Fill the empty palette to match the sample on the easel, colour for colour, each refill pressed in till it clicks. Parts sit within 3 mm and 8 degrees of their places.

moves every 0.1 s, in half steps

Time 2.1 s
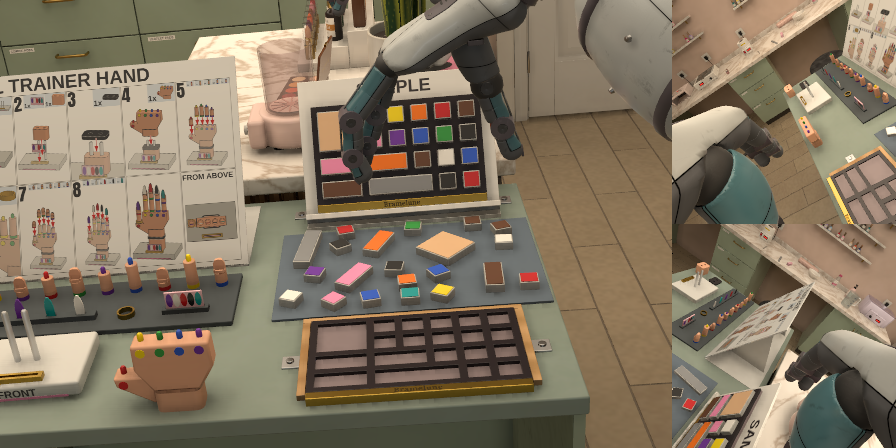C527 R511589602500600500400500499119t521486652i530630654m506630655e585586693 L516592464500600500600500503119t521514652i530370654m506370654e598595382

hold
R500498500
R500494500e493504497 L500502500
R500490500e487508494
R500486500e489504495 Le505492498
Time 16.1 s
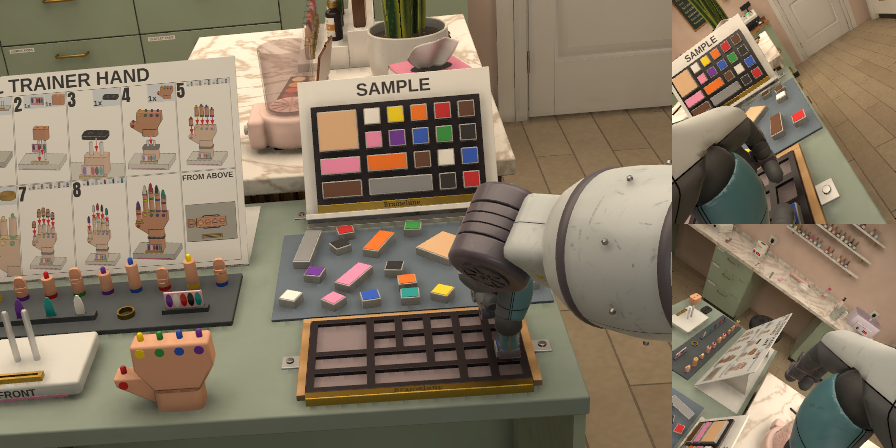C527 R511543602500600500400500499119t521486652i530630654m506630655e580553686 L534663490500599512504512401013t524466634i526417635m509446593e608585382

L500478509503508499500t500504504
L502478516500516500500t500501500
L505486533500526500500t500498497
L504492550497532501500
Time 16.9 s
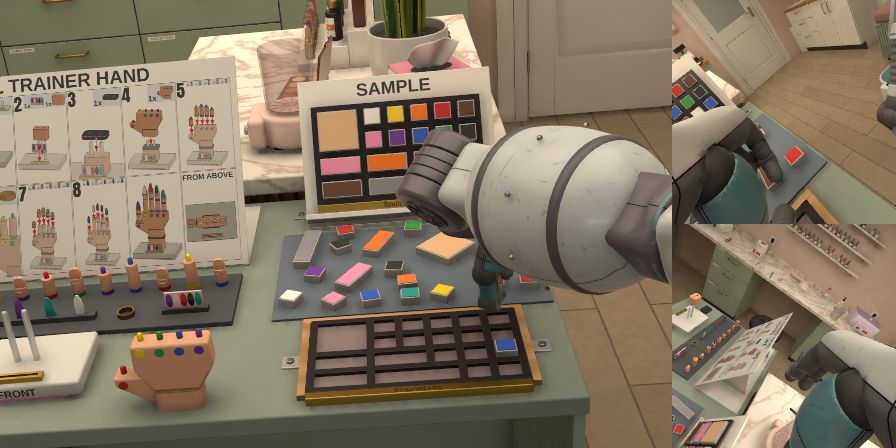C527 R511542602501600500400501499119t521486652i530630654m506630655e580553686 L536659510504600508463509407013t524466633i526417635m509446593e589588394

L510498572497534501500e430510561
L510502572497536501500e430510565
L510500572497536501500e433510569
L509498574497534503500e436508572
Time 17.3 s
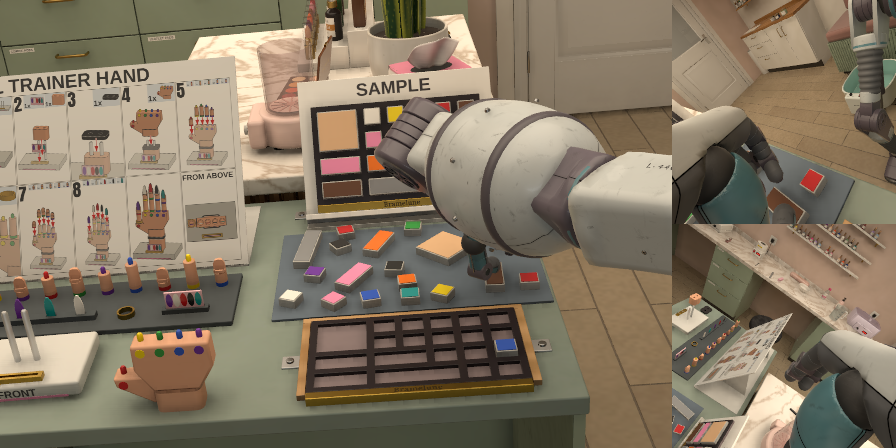C527 R511542602500600500400500499119t521486652i530630654m506630655e580553686 L538659526504600506440507420013t524466633i526417635m509446593e574590408

L509500574497534503500e437506575
L510500572497534503500e439504580
L510500572497534503500e444504583
L510500572497534503500e447502586
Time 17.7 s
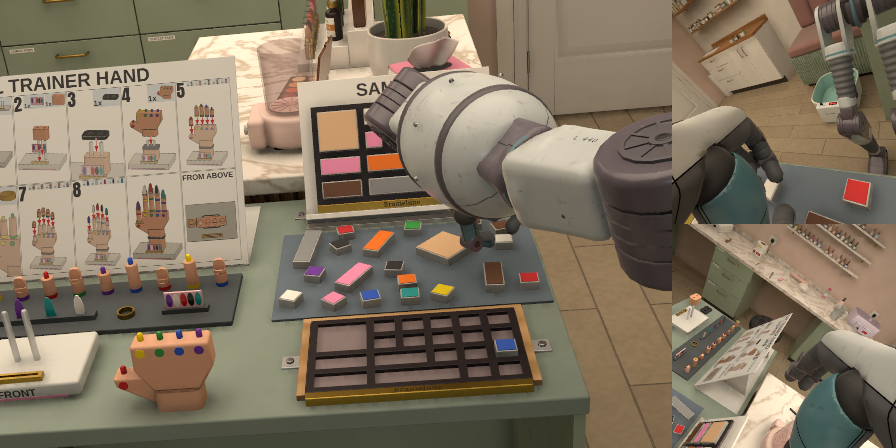C527 R511542602500600500400500499119t521486652i530630654m506630655e580553686 L540659542503600502421504439013t524466633i526417635m509446593e561591426

L510502572497534501500e450502589
L510502572499536502500e455502589
L509502565498536504500e461500585
L509504554498534504500e468500578
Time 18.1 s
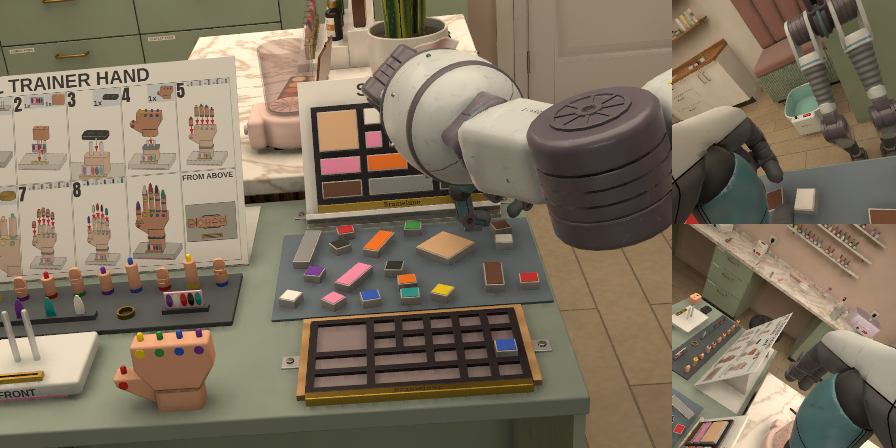C527 R511543602501600500400501499119t521486652i530630654m506630655e580553686 L542660556502600500408502462013t524466633i526417635m509446593e551592445

L505506539498528504500
L503508523498520504500
L502506510499510502500
hold
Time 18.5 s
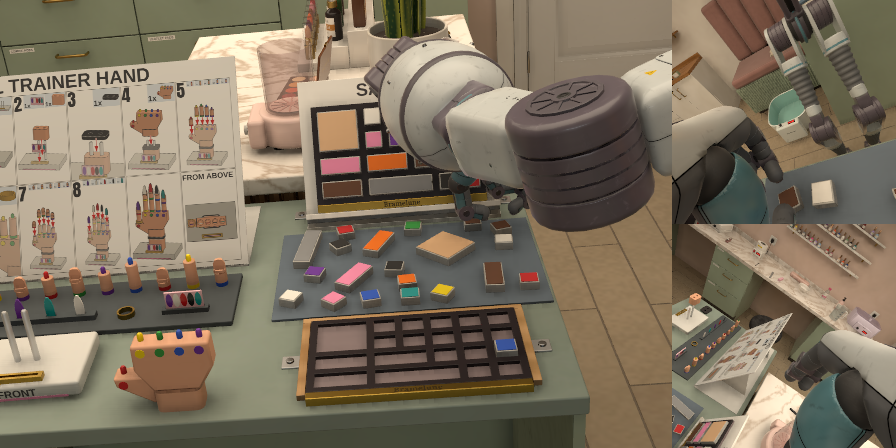C527 R511542602500600500400500499119t521486652i530630654m506630655e580553686 L543661561500600499404500474013t524466633i526417635m509446593e548592454

hold
hold
L505512502
L511522505499500502500
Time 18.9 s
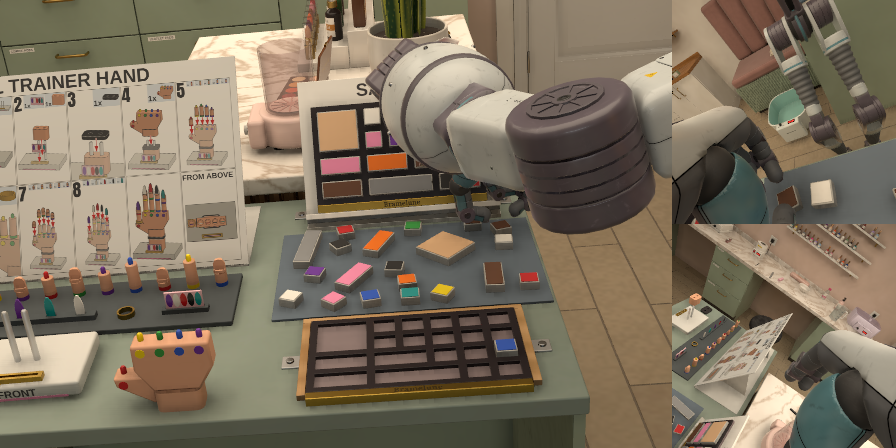C527 R511542602500600500400500499119t521486652i530630654m506630655e580553686 L543663561500600499404500474013t524466633i526417635m509446593e548593455

L509522504
L502514501
L500510500
L500504500
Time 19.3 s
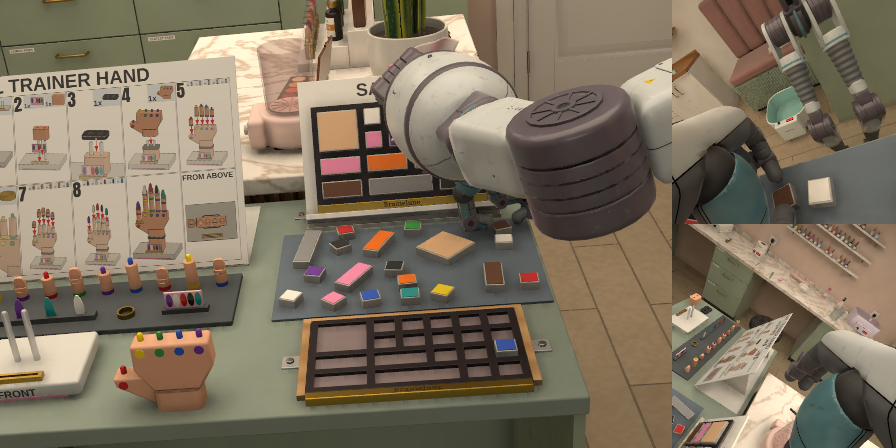C527 R511542602500600500400500499119t521486652i530630654m506630655e580553686 L544665561500600499404499474013t524466633i526417635m509446593e548595455

hold
Lt500499500i500502500
Lt500496500i500505500
hold
Li501505500
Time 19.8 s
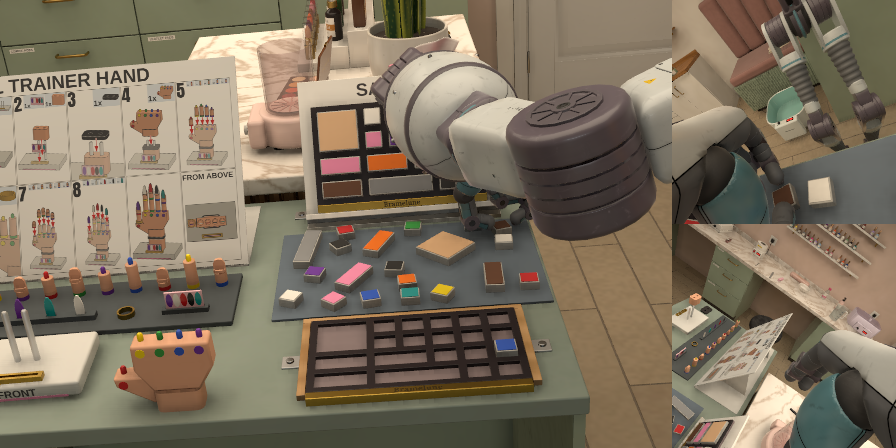C527 R511542602500600500400500499119t521486652i530630654m506630655e580553686 L544665561500600499404499474009t524463633i526421635m509446593e548595455

Lt500498500i501505500
Li501505500
Lt500501499i500501499m500500499
Lt500500498i500501498m500500496
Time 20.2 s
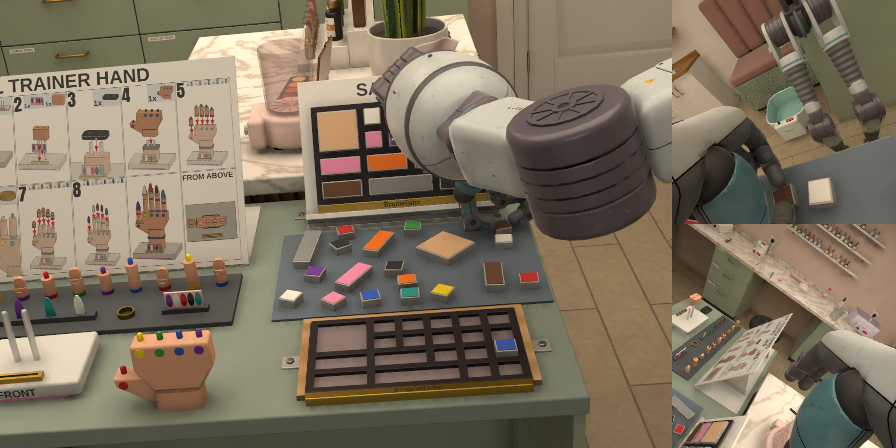C527 R511542602500600500400500499119t521486652i530630654m506630655e580553686 L544665561500600499404499474007t524463634i527424636m509446593e548595455

hold
L500492500t500496499i500503499m500500496
L501484498m500500496
L499472493500492500500m500500496e502480481
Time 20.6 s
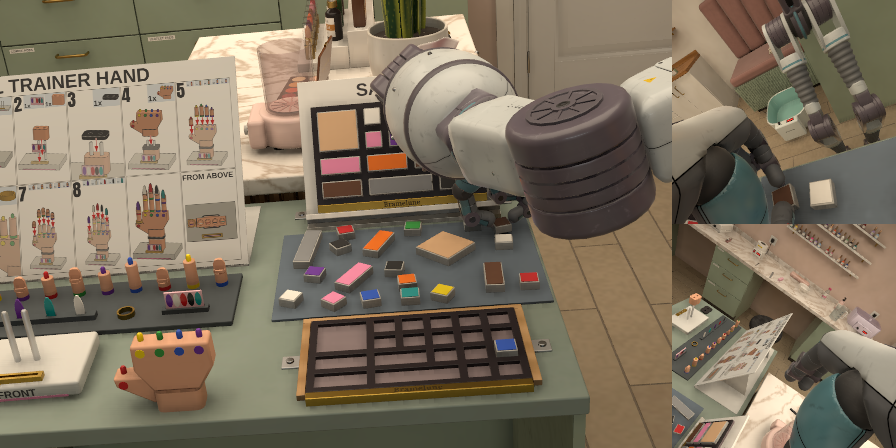C527 R511542602500600500400500499119t521486652i530630654m506630655e580553686 L544664561500600499404499474008t524463633i526424635m509446587e548594455

L498464484500482500500m500500496e506478466
L494468469500472500500t501497499m500499497e516482444
L491482455501464498500e526492426
L488490442503460499500e535494415
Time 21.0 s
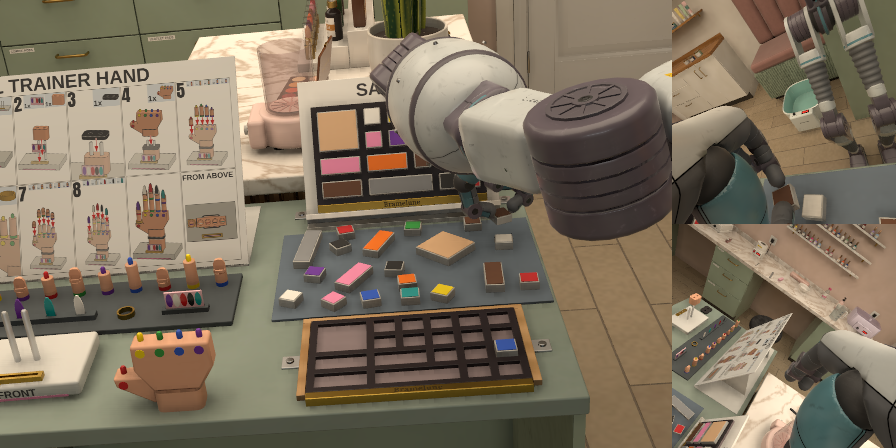C527 R511543602500600500400500499119t521486652i530630654m506630655e580553686 L543657555500600499411499455008t524463633i526424635m509445583e551590444

L489496434502460501500e542496409
L488498432500462500500e545496411
L488500432501462498500e549496417
L488498433503462499500e553492418
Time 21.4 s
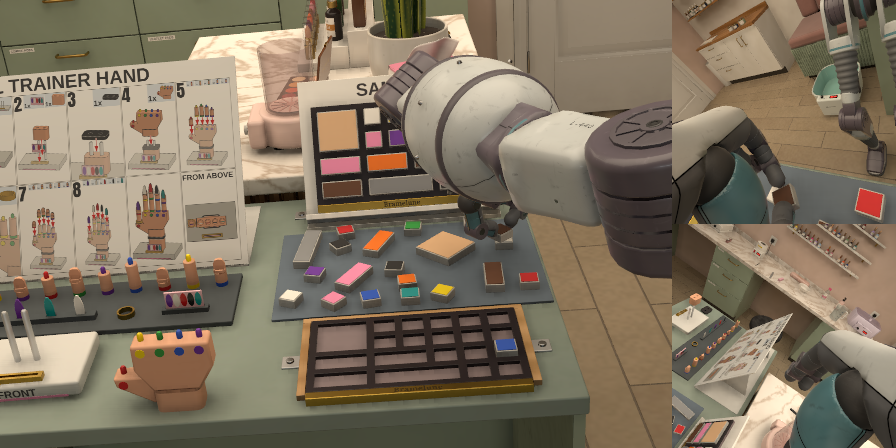C527 R511542602500600500400500499119t521486652i530630654m506630655e580553686 L540657540500600499428499431008t524463633i526424635m509445583e561589425

L488500433502462501500
L488502433500460500500
L488500433500460500500
L488502433500462500500e560488432
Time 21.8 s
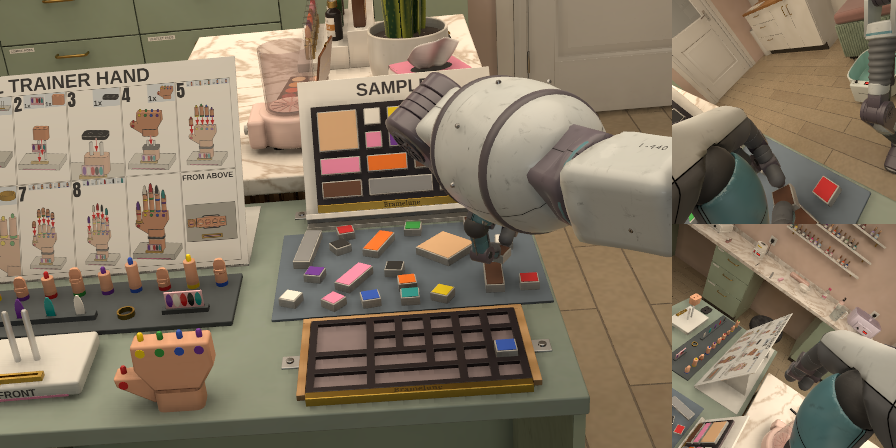C527 R511542602500600500400500499119t521486652i530630654m506630655e580553686 L538657526500600499452499413008t524463633i526424635m509445583e573587408

L488502433500462500500e560484437
L488502433500462500500e564488438
L489504434502462501500e563488445
L490510439502462501500
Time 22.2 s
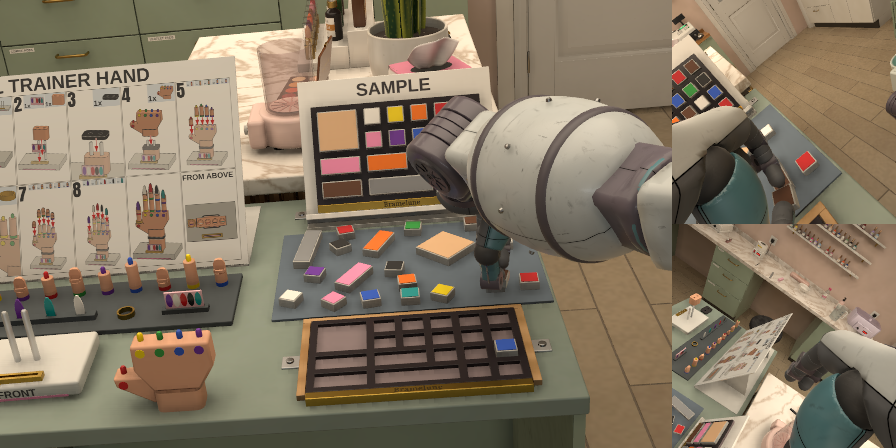C527 R511543602500600500400500499119t521486652i530630654m506630655e580553686 L535658511500600500479500402008t524463633i526424635m509445583e587585395

L490512448500462500500
L494522465500470500500
L496528479500478500500
L498520490500488500500
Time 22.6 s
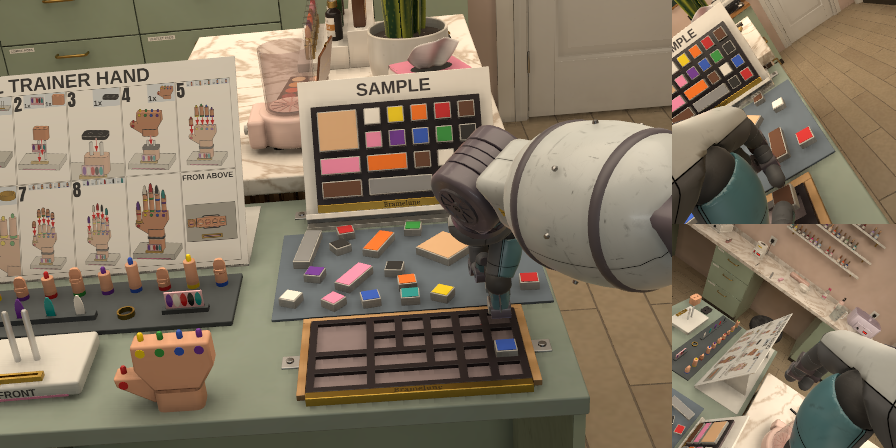C527 R511542602500600500400500499119t521486652i530630654m506630655e580553686 L534662503501600500502500400008t524463633i526424635m509445583e596584389

hold
hold
L502500501
hold
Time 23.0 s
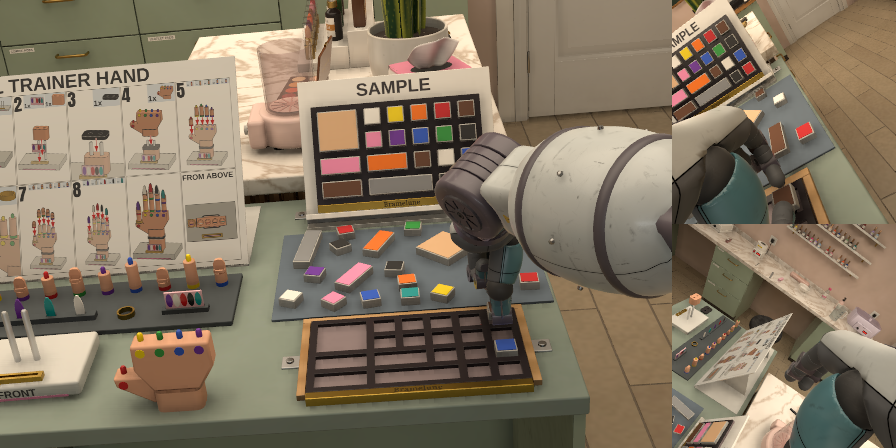C527 R511542602500600500400500499119t521486652i530630654m506630655e580553686 L534663502500600500503500400008t524463633i526424635m509445583e596585389

L500502500
L501504498
L501508498
L500510500i500503499
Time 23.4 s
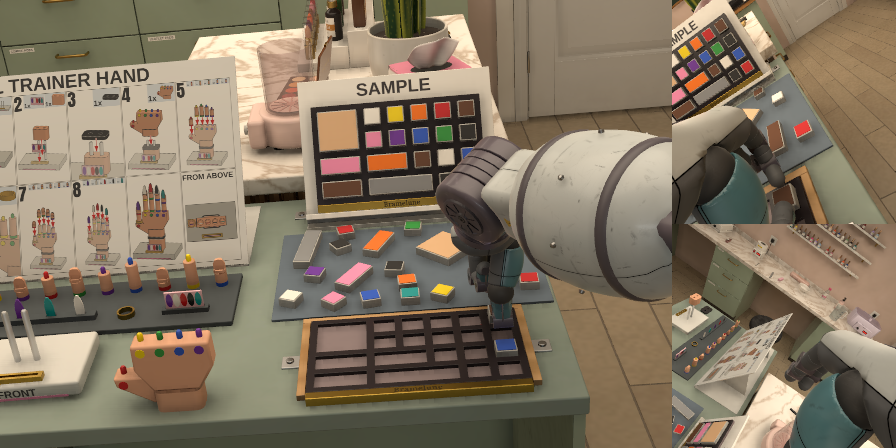C527 R511542602500600500400500499119t521486652i530630654m506630655e580553686 L534664502500600500503500400008t524463633i526424635m509445583e596585389

Lt500499500i500501500
Lt500501500i500499500
hold
Lt500502500i500498500
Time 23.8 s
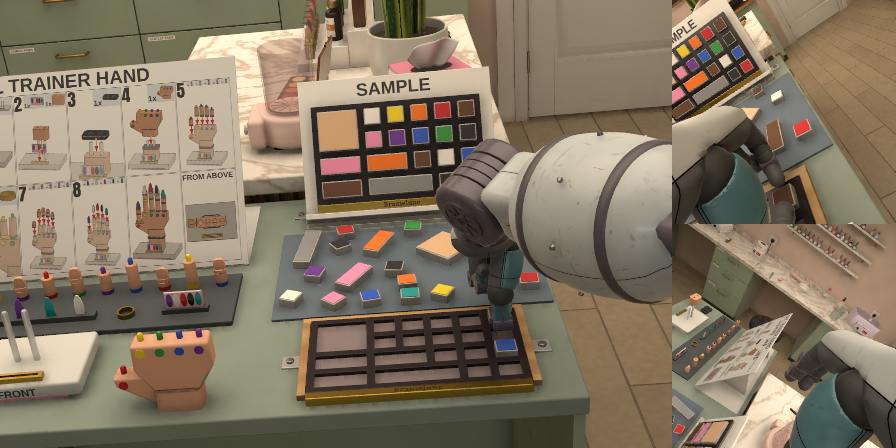C527 R511542602500600500400500499119t521486652i530630654m506630655e580553686 L534664502500600500503500400009t524464633i526423635m509445583e596585389

Lt500503500i499495500m500501503
Lm500501506
Lt500501500m500500507
L500498500m500500506
